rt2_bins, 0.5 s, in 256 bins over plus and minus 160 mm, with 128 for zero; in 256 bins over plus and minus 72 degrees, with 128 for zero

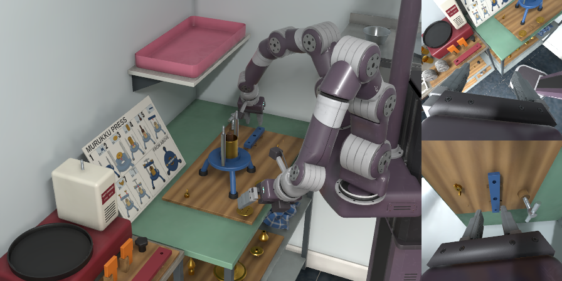R 266 -604 129, -17 -37 -91, 93 -36 -3, 40. L 327 241 350, 40 -55 -73, -91 -31 -27, 94. Base. Camera 472 1498 1269, -1 -86 -50, -100 2 0

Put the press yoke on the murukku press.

0 131 117 97 124 127 120 147 128 128 128 128 128 128 0 128 128 128
